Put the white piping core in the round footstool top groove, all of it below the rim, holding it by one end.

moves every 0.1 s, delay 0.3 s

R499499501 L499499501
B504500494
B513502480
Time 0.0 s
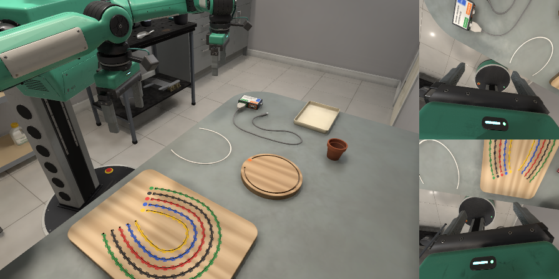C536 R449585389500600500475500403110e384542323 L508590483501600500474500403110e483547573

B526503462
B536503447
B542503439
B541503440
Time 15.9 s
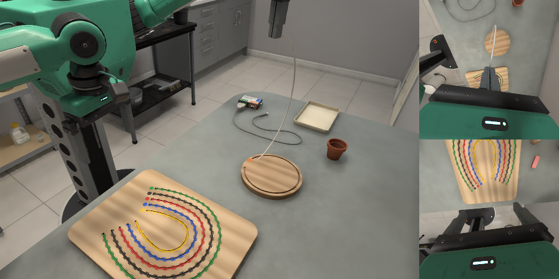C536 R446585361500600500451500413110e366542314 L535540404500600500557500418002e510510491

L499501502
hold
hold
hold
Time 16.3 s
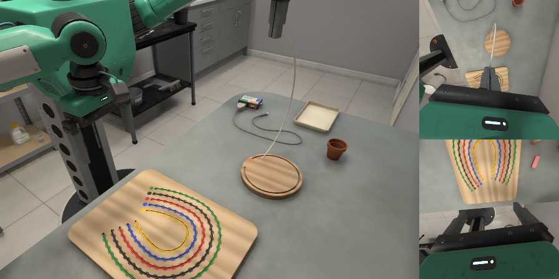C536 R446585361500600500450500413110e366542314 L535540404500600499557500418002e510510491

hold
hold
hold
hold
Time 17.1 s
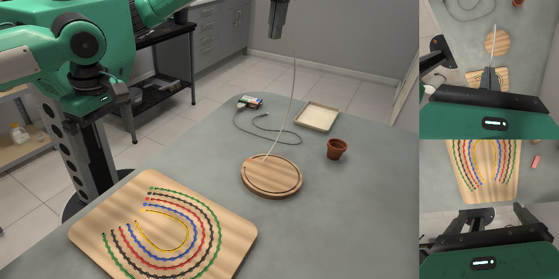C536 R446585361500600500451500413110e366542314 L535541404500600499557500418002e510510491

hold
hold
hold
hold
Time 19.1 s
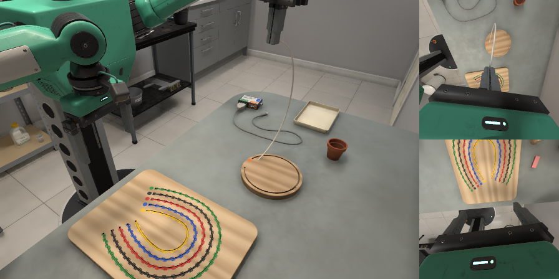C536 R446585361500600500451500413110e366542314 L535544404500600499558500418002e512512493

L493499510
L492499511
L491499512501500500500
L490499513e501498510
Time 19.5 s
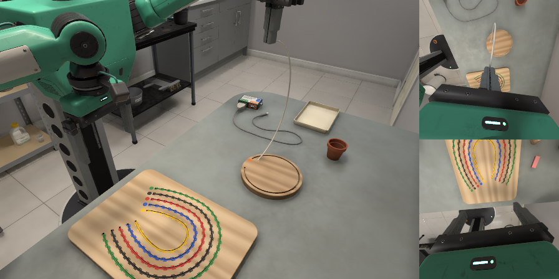C536 R446585361500600500451500413110e366542314 L533544406500600499557500418002e512512495

L488499514e501497513
L489499515e502498514
L493499510
hold
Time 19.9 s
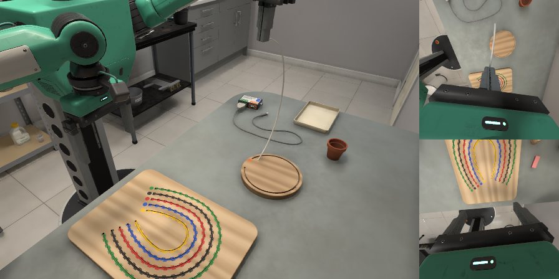C536 R446585361500600500451500413110e366542314 L529544410500600500557500418002e513511500

hold
hold
hold
hold
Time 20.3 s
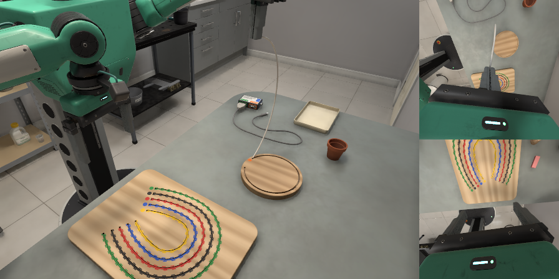C536 R446585362500600500450500413110e366542314 L526544414500600500557500418002e514510504

hold
L499499495
L498498488
L497498485500501500500
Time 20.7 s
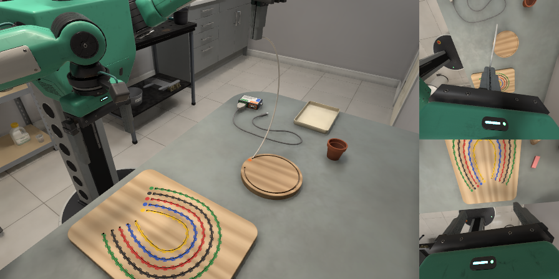C536 R446585361500600500451500413110e366542314 L526544414500600500557500418002e514510504

L498499487
L499499491
L500499495
L501499497499499500500
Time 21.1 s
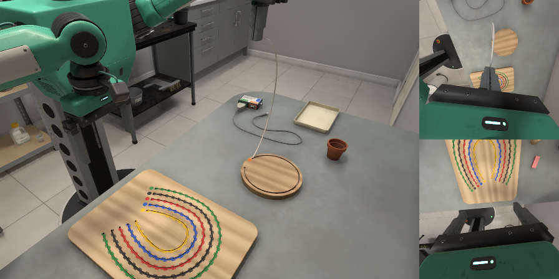C536 R446585361500600500451500413110e366542314 L526543409500600501557501418002e513510499

L501499497
L501499498499498500500
L501499499500498499500
hold
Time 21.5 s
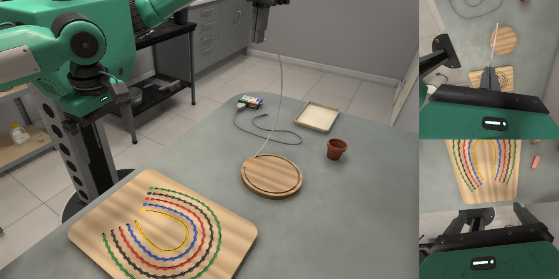C536 R446585361500600500451500413110e366542314 L526543406500600500557500418002e512510496

hold
hold
hold
L500499502
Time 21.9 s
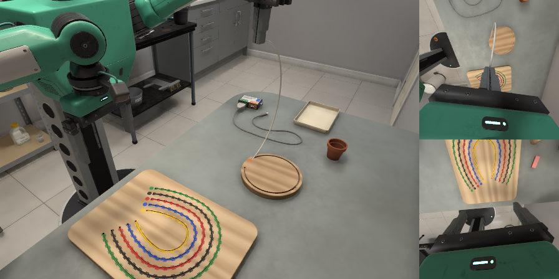C536 R446585361500600500451500413110e366542314 L527543405500600500559500419002e511510495

hold
hold
hold
L502501503500501500500
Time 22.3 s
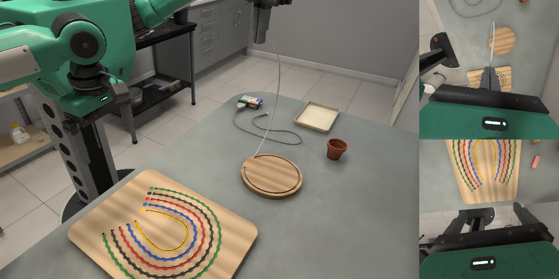C536 R446585361500600500451500413110e366542314 L527543405500600500559500419002e511510495

L505503504500503501500
L509508504499505501500
L510512504499507500500
L505519500500507500500
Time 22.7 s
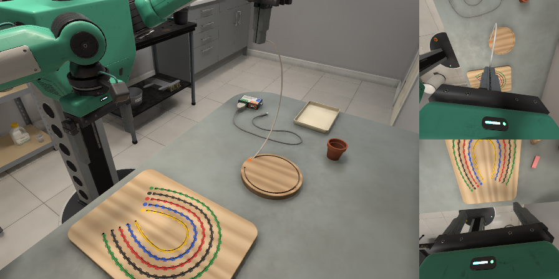C536 R446585361500600500451500413110e366542314 L527544405500600500559500419002e512510495

L499524496500506500500e503510495
L495527491500506500500
L494527489500506500500
L497527487500508500500
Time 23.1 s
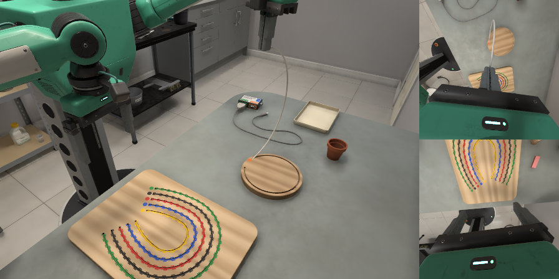C536 R446585362500600500451500413110e366542314 L531549405500600500551500414002e514514496

L502525487499511499500
L506522486499513500500
L507520484499514500500
L506518481500514500500
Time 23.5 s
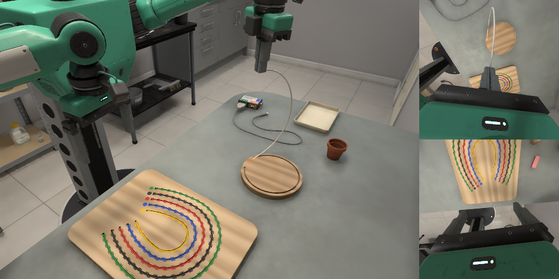C536 R446585361500600500450500413110e366543314 L529561400499600500543500410002e515519492

L504516479500514499500
L501515477499514500500e491510472
L498515477499514500500
L496514478499513499500
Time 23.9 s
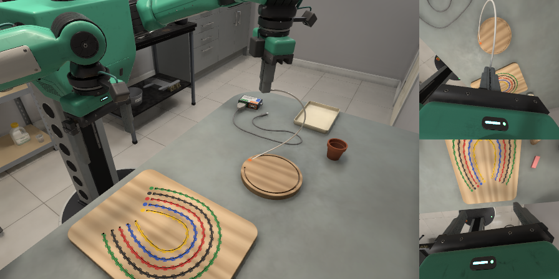C536 R446585362500600500451500413110e366543314 L532570393499600500524500403002e514525485

L493516479500513499500
L492518481500511500500
L490520484500510500500
L490519490499507500500
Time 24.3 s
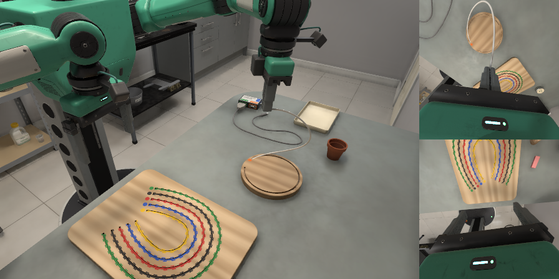C536 R446585361500600500450500413110e366542314 L532576383500600500504500400002e511530474

L490517494499504500500
L492514497500502500500
L493512498
L495508499499501500500
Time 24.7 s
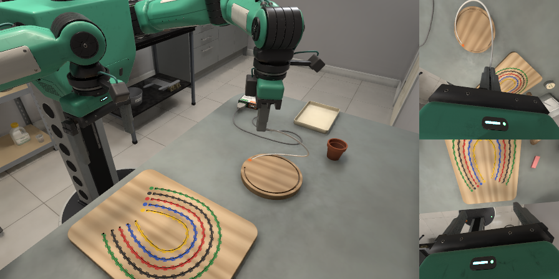C536 R446585361500600500451500413110e366542314 L528585375500600500490500401002e508535467

L496505500
L498502501
L498501501
hold
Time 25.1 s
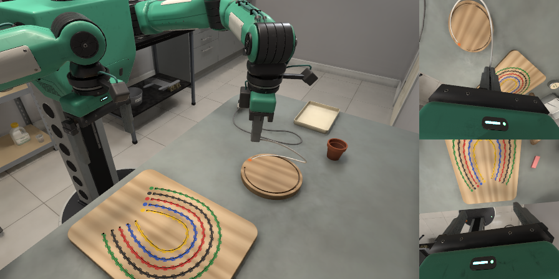C536 R446585361500600500451500413110e366542314 L525590374499600500488500401002e508538466

hold
hold
hold
hold
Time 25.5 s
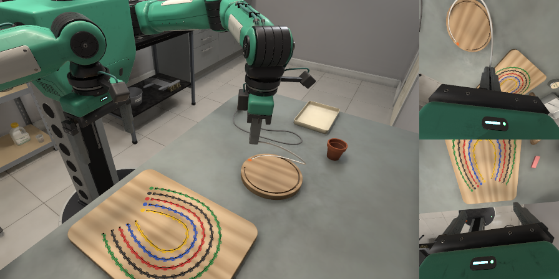C536 R446585361500600500451500413110e366542314 L525591373499600499487499401002e508538466

hold
L497503503500501499500
L493508504501502500500e499500499
L488517506501505501500e502506501
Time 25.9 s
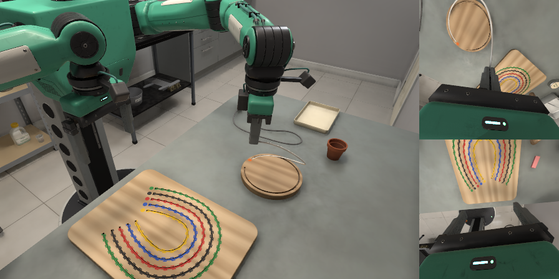C536 R446585361500600500451500413110e366542314 L525591373499600499487499401002e508538466

L485524507501508502500e504513503
L485532510501514505500e506520503
L487534513502519508500
L490533517503522510500
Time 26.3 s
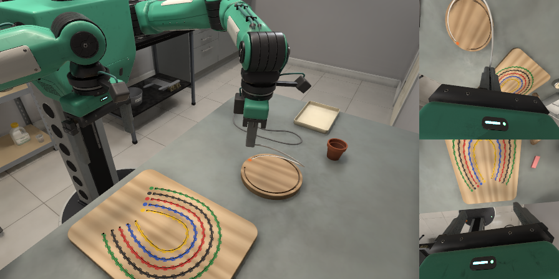C536 R446585361500600500451500413110e366542314 L522595374499600500484500401002e509539467

L494528520504523510500
L498522521505523508500
L500517520504523506500
L501514518504523505500
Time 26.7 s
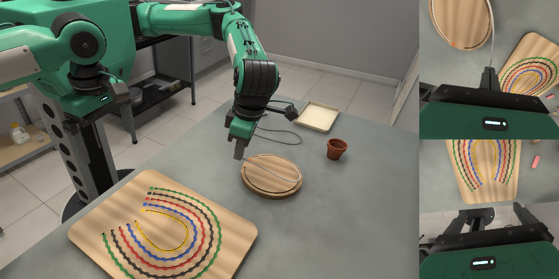C536 R446585361500600500451500413110e366542314 L517609379490599505460501408002e512547469

L503513517504523504500e498509498
L505512516503523503500e499507496
L506512515503523503500e499506496
L507513515503523502500e498506495
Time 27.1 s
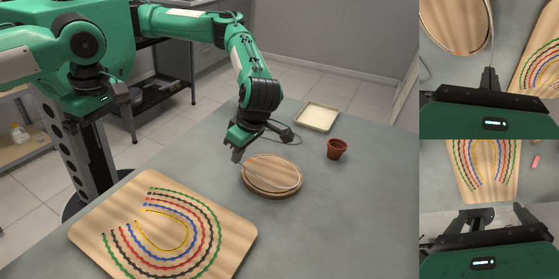C536 R446585361500600500450500413110e366542314 L517617387484597516432501427002e513554471

L508514514504523501500e497505495
L509512512503522501500
L508511510502520501500
L507510509502518500500
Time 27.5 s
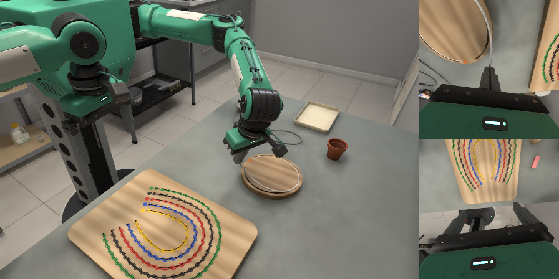C536 R446585362500600500451500413110e366542314 L519623393487596526411500454002e513556470

L506508507502514500500
L504505505501510500500
L503503504501507500500
L502501503500505500500
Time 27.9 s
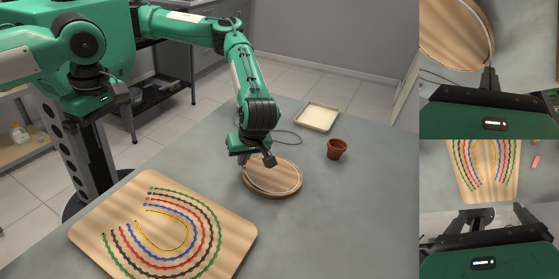C536 R446585361500600500451500413110e366543314 L523628397494594533402500482002e513558470

hold
hold
L499499501
hold
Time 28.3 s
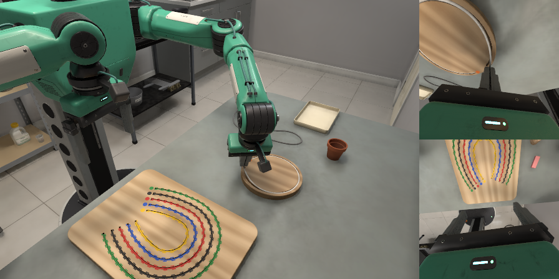C536 R446585361500600500451500413110e366543314 L525630398498594535400500494002e512559470

hold
L500501501501503500500
L501502501502506500500
L502503500503510500500
L502504500504512500500
L501504500504511500500
